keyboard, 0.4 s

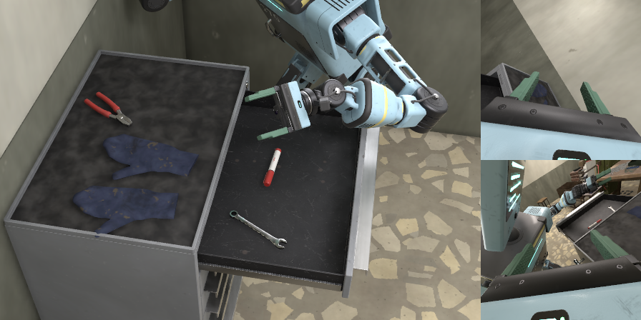R -182 989 1763, 80 29 -53, -59 18 -79, 110. L 32 1079 1207, -83 -16 -53, -30 -68 67, 82. Camera 1382, 0 71 70, 100 1 0

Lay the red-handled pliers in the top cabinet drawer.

L> a58 f2 w20 k12 e11 l2
